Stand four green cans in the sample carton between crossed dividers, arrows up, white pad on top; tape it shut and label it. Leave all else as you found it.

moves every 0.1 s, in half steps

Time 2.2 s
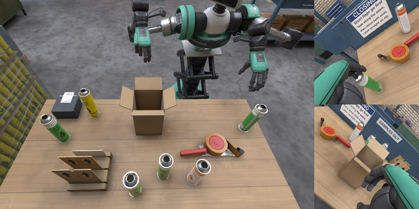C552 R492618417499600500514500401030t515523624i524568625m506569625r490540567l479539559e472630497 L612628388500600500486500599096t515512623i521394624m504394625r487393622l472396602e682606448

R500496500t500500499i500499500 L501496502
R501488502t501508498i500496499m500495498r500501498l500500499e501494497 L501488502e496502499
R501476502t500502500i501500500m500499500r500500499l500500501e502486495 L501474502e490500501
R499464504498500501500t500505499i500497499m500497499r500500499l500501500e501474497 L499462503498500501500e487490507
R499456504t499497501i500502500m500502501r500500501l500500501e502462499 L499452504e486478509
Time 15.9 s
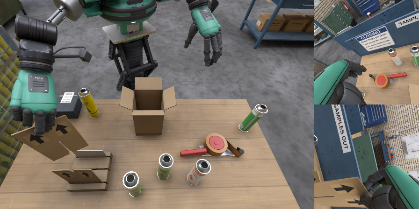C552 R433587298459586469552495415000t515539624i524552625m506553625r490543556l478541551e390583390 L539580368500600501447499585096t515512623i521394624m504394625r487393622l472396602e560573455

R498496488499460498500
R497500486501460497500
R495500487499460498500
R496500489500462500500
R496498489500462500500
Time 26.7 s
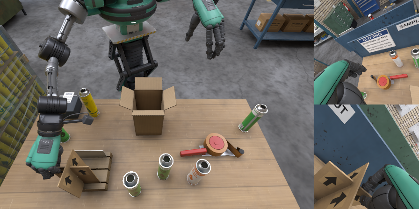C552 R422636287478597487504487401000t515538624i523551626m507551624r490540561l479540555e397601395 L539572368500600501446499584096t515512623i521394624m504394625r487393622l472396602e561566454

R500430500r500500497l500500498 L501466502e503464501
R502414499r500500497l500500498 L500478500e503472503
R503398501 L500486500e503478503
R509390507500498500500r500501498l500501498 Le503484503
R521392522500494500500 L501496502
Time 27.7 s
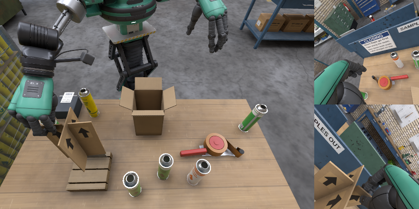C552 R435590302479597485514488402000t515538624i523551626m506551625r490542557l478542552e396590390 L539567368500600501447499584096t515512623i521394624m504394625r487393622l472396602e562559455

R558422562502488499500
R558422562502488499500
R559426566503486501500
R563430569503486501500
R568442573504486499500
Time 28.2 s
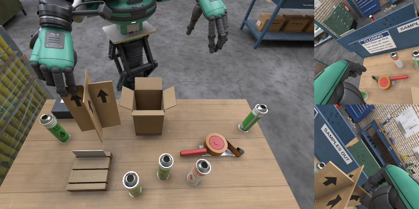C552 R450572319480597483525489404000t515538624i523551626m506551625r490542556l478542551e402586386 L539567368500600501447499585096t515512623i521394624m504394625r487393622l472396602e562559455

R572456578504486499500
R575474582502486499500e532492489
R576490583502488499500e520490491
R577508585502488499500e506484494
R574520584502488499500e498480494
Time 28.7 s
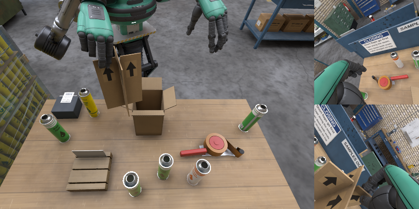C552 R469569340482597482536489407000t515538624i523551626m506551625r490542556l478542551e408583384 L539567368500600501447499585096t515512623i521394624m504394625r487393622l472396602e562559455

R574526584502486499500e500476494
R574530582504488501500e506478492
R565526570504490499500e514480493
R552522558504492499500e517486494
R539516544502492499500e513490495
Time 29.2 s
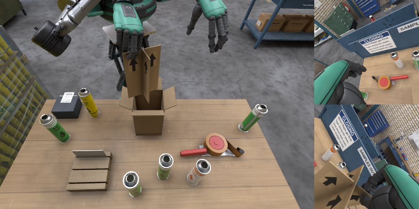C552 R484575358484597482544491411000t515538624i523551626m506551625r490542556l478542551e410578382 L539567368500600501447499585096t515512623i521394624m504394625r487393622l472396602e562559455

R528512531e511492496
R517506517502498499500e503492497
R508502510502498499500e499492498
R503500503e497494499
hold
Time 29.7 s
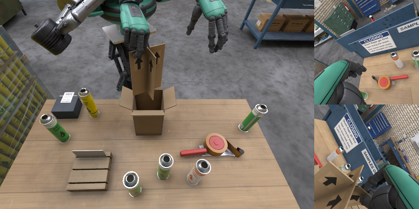C552 R487576362484597482546491412000t515538624i523551626m506551625r490542556l478542551e412576381 L539567368500600501447499584096t515512623i521394624m504394625r487393622l472396602e562559455

hold
hold
R497510492501500496500e484496503
R495522485502500493500e464494506
R495534485e467500508
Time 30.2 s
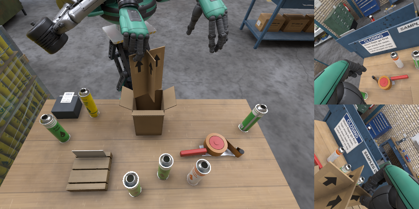C552 R487579360487598483546491412000t515538624i523551626m506551625r490542556l478542551e408575382 L539567368500600501447499585096t515512623i521394624m504394625r487393622l472396602e562559455

R497542491501500497500
R499544496 L500500500
R500542500
R500536500
R500532500
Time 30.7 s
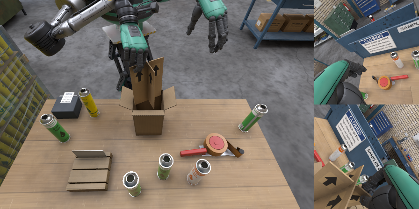C552 R487590359487598483546491412000t515538624i523551626m506551625r490542556l478542551e404579384 L539568368500600501447499584096t515512623i521394624m504394625r487393622l472396602e562559455

R500530500
R501528502
R499518503t501517493m500494497r500501499
R500506500
R500500500
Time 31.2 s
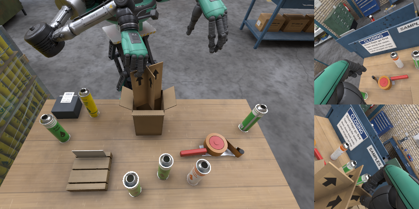C552 R487594359487598483546491412000t514538624i523550626m506552625r490543556l478542551e402581385 L539567368500600501447499585096t515512623i521394624m504394625r487393622l472396602e562559455

hold
hold
hold
R499516503500510500500
R498536507500520500500
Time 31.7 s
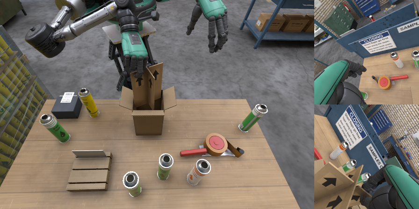C552 R486596359486598484542491410000t514538624i523550626m506552625r490543556l478542551e402581385 L539567368500600501447499585096t515512623i521394624m504394625r487393622l472396602e562559455

R498556511500528500500
R498566511500534500500
R496572512500538500500
R496572512500536500500e523528505
R495574510501532502500e517524505
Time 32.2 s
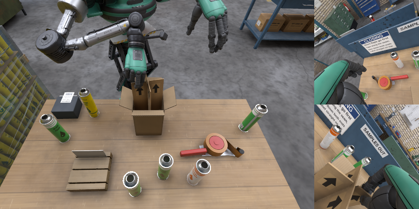C552 R486613362483598488514491401000t514538624i523550626m506552625r490543556l478542551e407589386 L539568368500600501447499584096t515512623i521394624m504394625r487393622l472396602e562559455

R496578508501526502500
R498584505500518500500
R499590504500510500500
R499592503
R499588503
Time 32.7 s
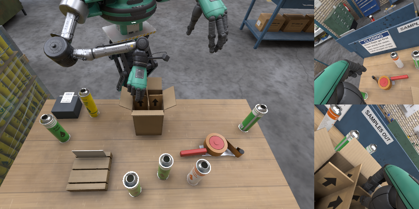C552 R485636363481598491502491400000t514538624i523550626m506552625r490543556l478542551e408596389 L539567368500600501447499585096t515512623i521394624m504394625r487393622l472396602e562559455

R499564503
R499538503
R500522500
R500520500t502513496i499493498m499495498
Rt501504499i500498499m500498499
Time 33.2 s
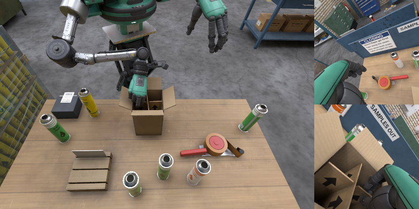C552 R485645363481598490503491400000t515538624i524551626m506552625r490543556l478542551e408600391 L539567368500600501447499584096t515512623i521394624m504394625r487393622l472396602e562559455

Rt500499500i500501500m500501500
Rt500499500
Rt500499500i500502500m500502500
Rt500498500i500502500m500503500
Rt500494500i500507500m500508500r500499501l500499501
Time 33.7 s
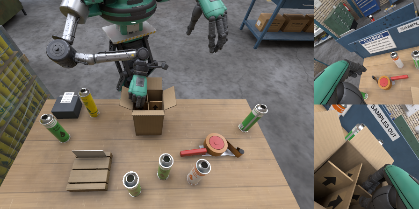C552 R485645363481598491503491400004t515535624i524553626m506555625r490543556l478542551e408600391 L539568368500600501447499585096t515512623i521394624m504394625r487393622l472396602e562559455

Rt500493500i499509500r500499502l500498504
Rt500496500r500498506l500499503
Rt500501500i500504500m500502500r500499504l501498504
R500500500t500502500m500501500l501499504
Rr500498503l501499504
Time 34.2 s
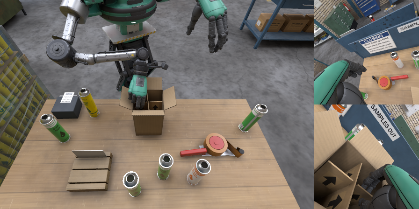C552 R485645363481598491503491400015t515532624i524562626m506561625r490541561l479539557e408600391 L539567368500600501447499585096t515512623i521394624m504394625r487393622l472396602e562559455

Rr500498503
Rr500499503l500500502
hold
Rr500501502
R500490500
R500472500e501486491
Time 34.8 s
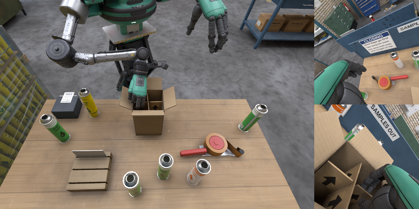C552 R485644363481598491503491400015t515532624i524562626m506562625r490540565l479539559e408600391 L539567368500600501447499585096t515512623i521394624m504394625r487393622l472396602e562559455

R500446500
R502422499
R499408485t500495500i500505500m500505500
R496406463501496497500t500489500i500511500m500511500
R492418435502492495500t501484500i500516500m500516500
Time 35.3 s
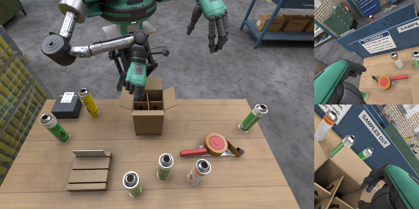C552 R485624358483598491504491400029t514525624i524569626m506569625r490540565l479539559e408594388 L539567368500600501447499585096t515512623i521394624m504394625r487393622l472396602e562559455

R491436408504490494500t501482500i500518500m500518500
R489454391506490494500t500483500i500517500m500517500e483464489
R487464386506488492500e487468492
R487478386503488490500t500494500e492476494
R488494383503488490500
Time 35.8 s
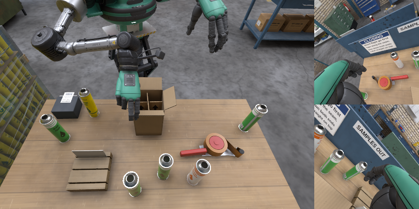C552 R483614331489599494514496401068t515506625i524588626m507588625r490540566l479539559e405586385 L539567368500600501447499585096t515512623i521394624m504394625r487393622l472396602e562559455

R489516385503488490500
R488532388503486490500
R487548392503488490500
R489560396504488492500
R490560406504490492500
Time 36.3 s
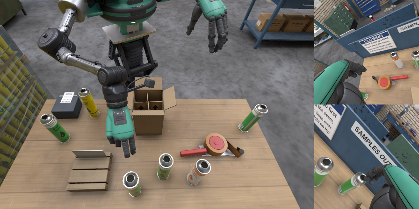C552 R481624304496600499524500403068t515505625i524588626m507589625r490540566l479539559e411586384 L539567368500600501447499584096t515512623i521394624m504394625r487393622l472396602e562559455

R492552422502490493500
R494542441
R496530459499496496500
R497522473499496498500
R498512484
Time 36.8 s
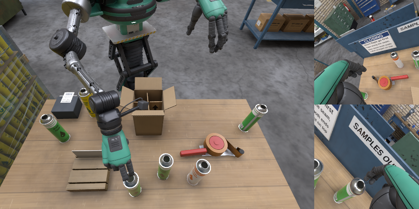C552 R480632292500600501529501404068t515505625i524588626m507589625r490540566l479539559e421585383 L539567368500600501447499585096t515512623i521394624m504394625r487393622l472396602e562559455

R499506492
hold
R500502500
hold
hold
B500500501
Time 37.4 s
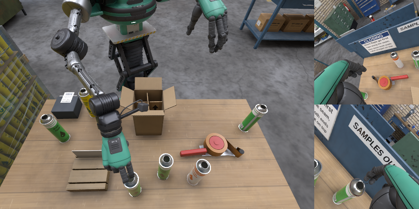C552 R480633291500600500529500404068t515505625i524588626m507589625r490540566l479539559e423585383 L539567368500600501447499585096t515512623i521394624m504394625r487393622l472396602e562559455

B498496510
B495491527
B492484547
B490480560
B489477564
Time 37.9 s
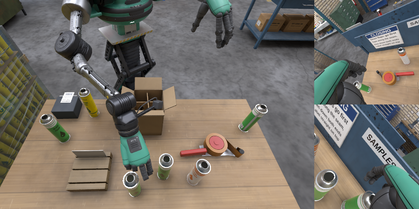C552 R496633293500600500540500408068t515505625i524588626m507589625r490540566l479539559e429585378 L546568376500600501437499578096t515512623i521394624m504394625r487393622l472396602e559559465

B489479560
B491483548
B495490531
hold
hold
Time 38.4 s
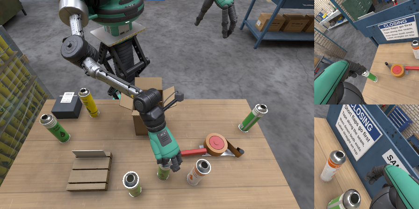C552 R515632298500600500553500415068t515505625i524588626m507589625r490540566l479539559e436585373 L552567388500600500427500568096t515512623i521394624m504394625r487393622l472396602e553559478

hold
hold
hold
hold
hold
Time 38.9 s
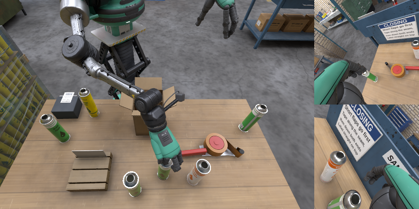C552 R515633298500600500552500415068t515505625i524588626m507589625r490540566l479539559e436585373 L552567387500600501427499568096t515512623i521394624m504394625r487393622l472396602e553559478

hold
hold
R495500498
R488500496500502500500
R488498496
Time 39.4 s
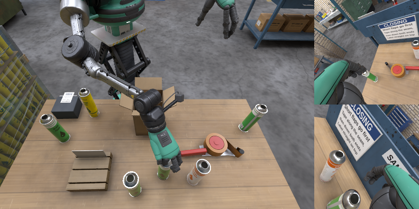C552 R514633297500600500552500415068t515505625i524588626m507589625r490540566l479539559e436585373 L552568387500600501427499568096t515512623i521394624m504394625r487393622l472396602e553559478

R493498498
hold
R498500501
hold
hold
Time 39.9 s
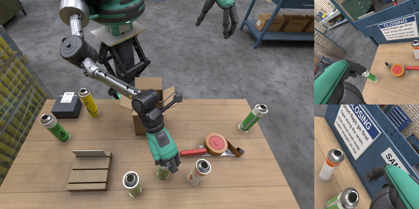C552 R513633297500600500552500414068t515505625i524588626m507589625r490540566l479539559e435586373 L552568387500600501427499568096t515512623i521394624m504394625r487393622l472396602e553559478

hold
R506522504
R509544507
R510552509
R506544504
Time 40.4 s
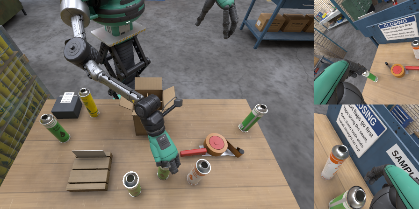C552 R514641298500600500552500414068t515505625i524588626m507589625r490540566l479539559e436588374 L552568387500600501427499568096t515512623i521394624m504394625r487393622l472396602e553559478

R503538501
R498536501t500503500i500499500m500497500
R498524501t500505500i500497500m500495500
R501514502t500505500m500495500
Rt500504500i500497500m500495500
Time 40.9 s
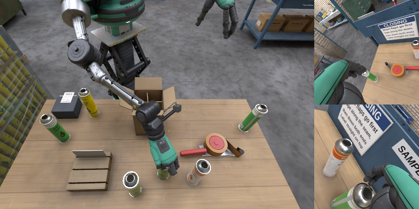C552 R515647298500600500552500414060t515510625i524586626m506584625r490540566l479539559e438590375 L552567387500600501427499568096t515512623i521394624m504394625r487393622l472396602e553559478

Rt500504500i500496500m500495500
Rt500504500m500495500
Rt500504500i500496500m500495500
Rt500504500i500496500m500495500
Rt500499500i500496500m500499500
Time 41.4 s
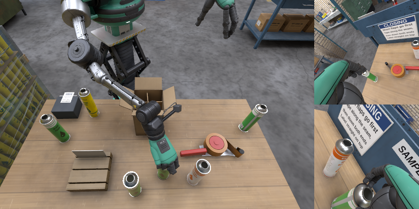C552 R515647298500600500552500414050t515514625i524580626m506578626r490540566l479539559e439590375 L552567387500600501427499568096t515512623i521394624m504394625r487393622l472396602e553559478

Ri500495500
Ri500495500m500501500
Ri500494500
Rt500502500i500498500m500499500
Rt500508499i500497499m500496499l500500499
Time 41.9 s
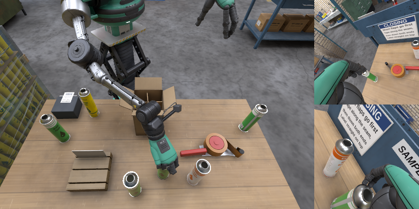C552 R515647298500600500552500414050t515512625i524576626m506578625r490540566l479539559e438590375 L552567387500600501427499568096t515512623i521394624m504394625r487393622l472396602e553559478

Rt501514499i499495499m500493499r500500497l501500497
Rt501516498i499493498m500493498
R500488500
R500470500t501516498i499491499m500492499r500500497l501500497
R499446503m500493499
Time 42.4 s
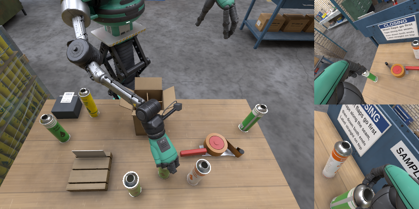C552 R515644298500600500552500414046t515514624i524575625m507576625r491540562l479539555e438590375 L552568387500600501427499568096t515512623i521394624m504394625r487393622l472396602e553559478

R498428507502498499500r500500497
R497412516502494499500r499500497l500500498
R495402529500488500500
R494396536500486500500e454474484
R493396541500486500500r500501498l500501499e461470484
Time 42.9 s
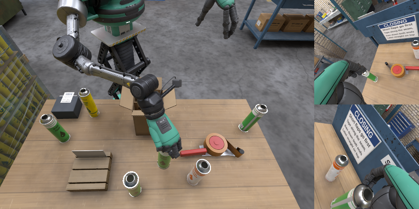C552 R513621304500600500558500419046t515514624i524575626m507576625r490540558l479539553e429585371 L552568387500600501427499568096t515512623i521394624m504394625r487393622l472396602e553559478

R494396542502484499500
R494396542502484499500
R493396541502484499500r500501499l500501499
R493396541501484502500
R494394542501484502500
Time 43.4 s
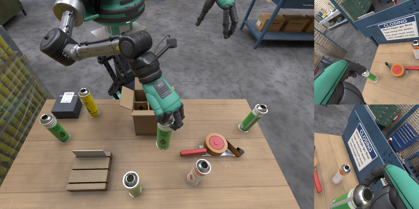C552 R511595315500600500569500427046t515514624i524575626m507576625r490541557l478541551e424578369 L552567387500600501427499568096t515512623i521394624m504394625r487393622l472396602e553559477

R494394542500484500500r500502499l500501499
R494396544502484499500
R492402549502484499500e501462496
R490416563502482499500
R486442581500480500500
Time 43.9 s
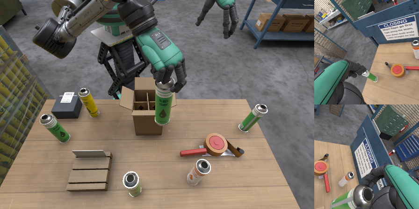C552 R509571328501600500578500438046t515514624i524575626m507576625r490543556l478542551e423569367 L552567387500600501427499568096t515512623i521394624m504394625r487393622l472396602e553559478

R483478597501480502500
R481510602501482502500
R485530595503486501500
R487534579502488499500
R490528561502490499500
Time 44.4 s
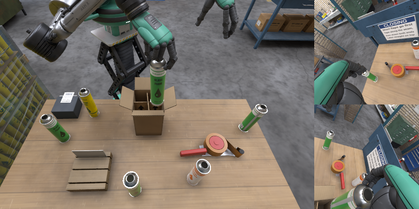C552 R504575351500600499586499449046t515514624i524575626m507576625r490543556l478542551e414573368 L552567387500600501427499568096t515512623i521394624m504394625r487393622l472396602e553559478

R493522545
R495514529503496501500
R497508516
R499504509
hold
